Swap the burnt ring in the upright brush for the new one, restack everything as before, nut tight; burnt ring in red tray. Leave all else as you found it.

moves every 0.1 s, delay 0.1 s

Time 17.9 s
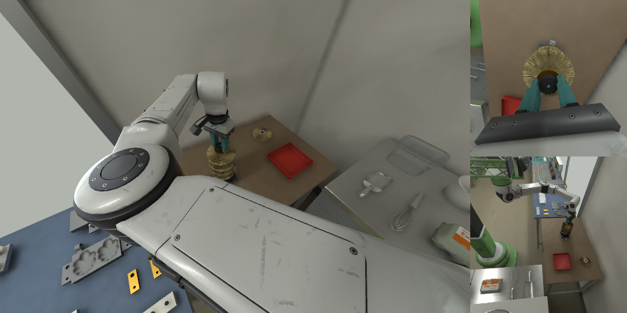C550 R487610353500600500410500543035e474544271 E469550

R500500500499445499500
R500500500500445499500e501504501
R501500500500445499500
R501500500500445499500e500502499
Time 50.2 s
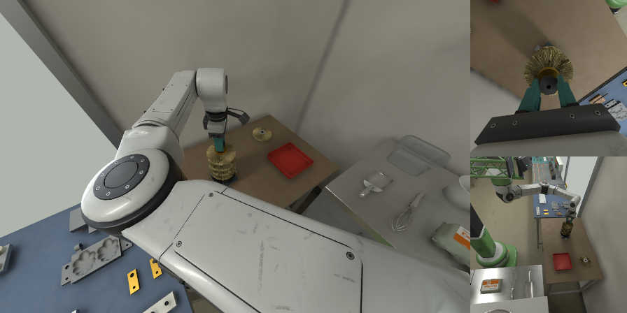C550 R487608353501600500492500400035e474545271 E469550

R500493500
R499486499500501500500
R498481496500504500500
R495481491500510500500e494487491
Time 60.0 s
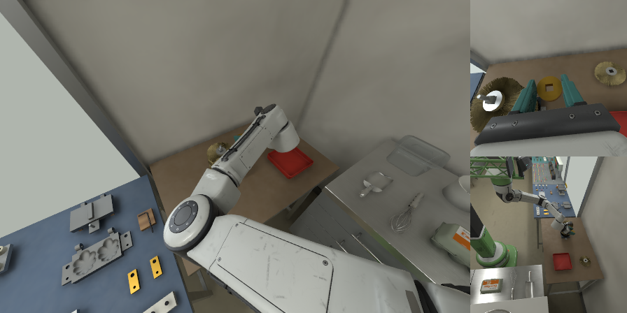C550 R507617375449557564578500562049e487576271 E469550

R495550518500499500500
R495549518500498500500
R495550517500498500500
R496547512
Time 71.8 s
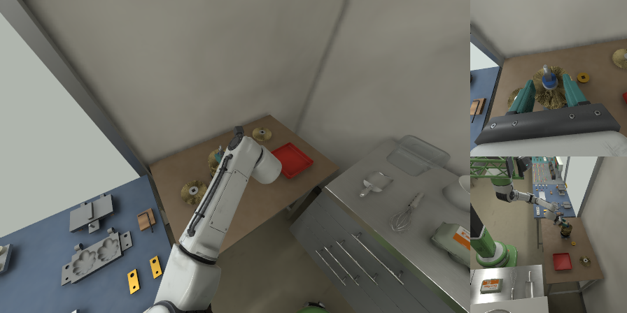C550 R490614348453558567582500557056e481583233 E469550

R490521514500499501479
R492519512
R494513509500500500500
R497506504
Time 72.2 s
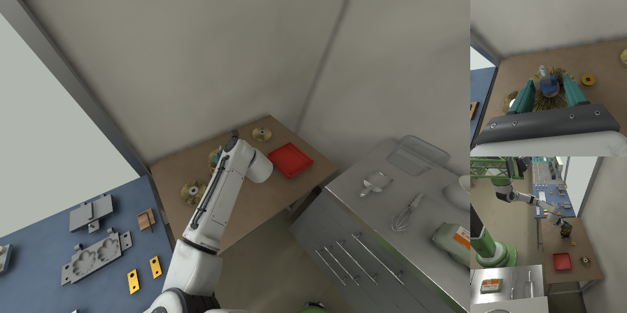C550 R487622353452557567581501558056e482584237 E469550

hold
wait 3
R500500500500500500494
hold
hold
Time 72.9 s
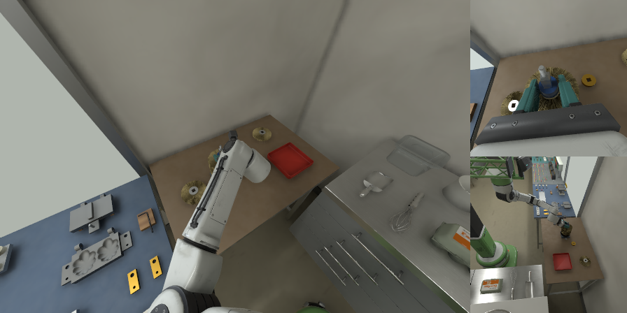C550 R486623354452557567582500558039e482585237 E469550

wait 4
R500495500
R500488500
R501477500
R501468500e493489503
R500460500e491486505
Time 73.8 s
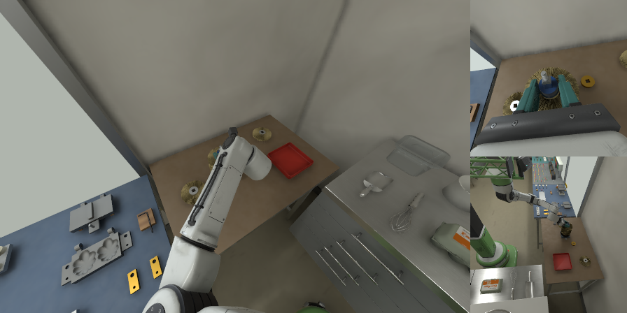C550 R486618354452557567582500558039e481582238 E469550

R500455500
R501458500
R504466501
R509477503
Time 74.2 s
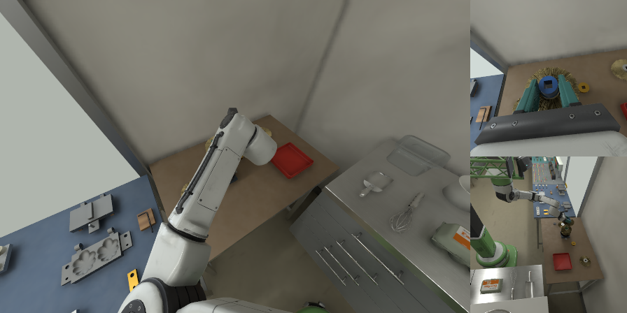C550 R486601354453558567582500558039e476575241 E469550

R516487506
R525497509
R534504512
R542510515e516513533
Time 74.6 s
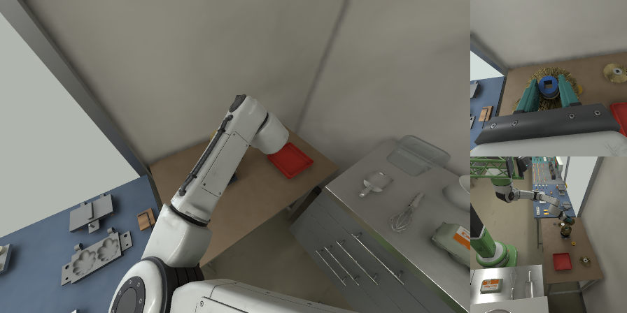C550 R493594357452557567582500558039e476573248 E469550

R546513517
R544518516
R538525513
R530532510
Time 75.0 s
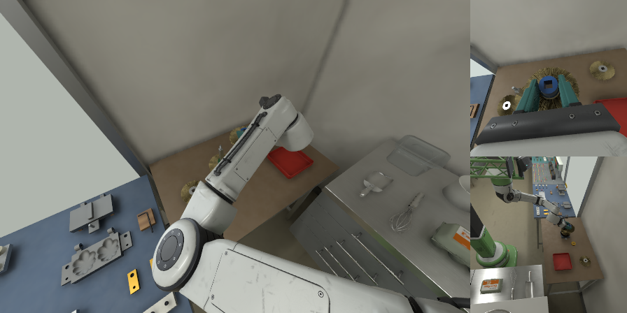C550 R511600363452557566581500558039e484578262 E469550

R522539507
R513546504
R506551502
R502553500e513520489
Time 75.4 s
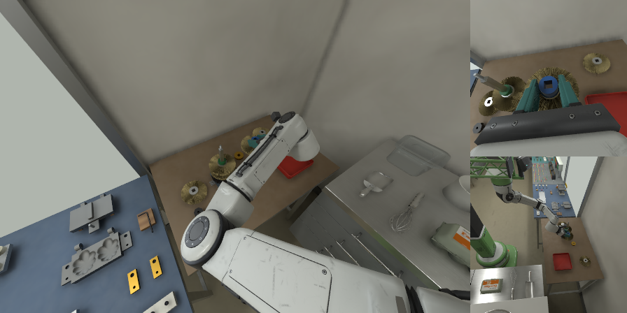C550 R521617367452557567581500558039e491586266 E469550

R500553499e514520489
R500552499
R500549499
R500542499
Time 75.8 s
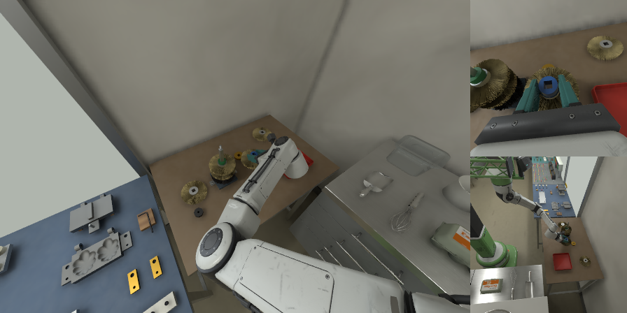C550 R521640367452557567581500558039e497594262 E469550

R500533499
R500522500
R500513500
R500505500
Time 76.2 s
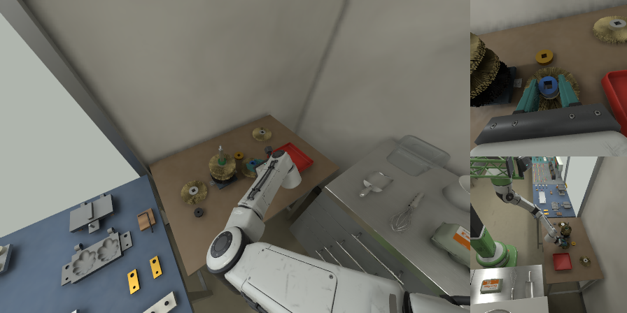C550 R521655367452557567582500558039e501598262 E469550

hold
R501501499
hold
R501501499500500500517
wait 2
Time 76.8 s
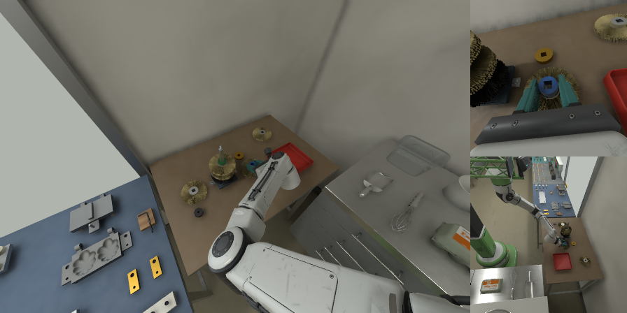C550 R521656367452557567582500558039e502598262 E469550

hold
hold
hold
hold
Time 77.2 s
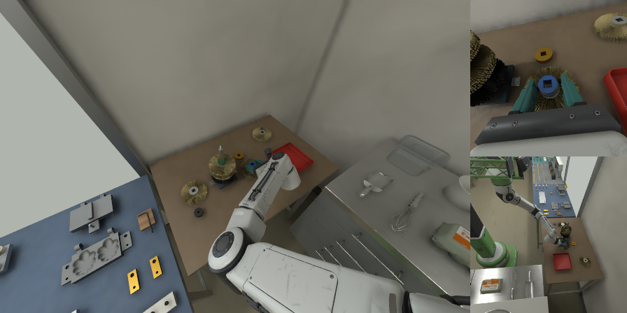C550 R521656367452557567582500558054e502598262 E469550

hold
R500499499
R503495495
R506490490
R507482482
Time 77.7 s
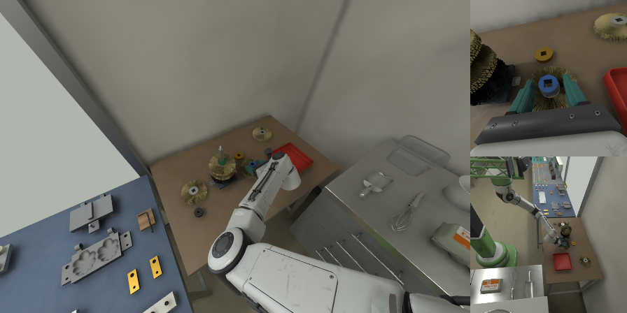C550 R522656366452557567582500558056e502598261 E469550

R505475476
R496469473
R485465473
R475463475e474482474
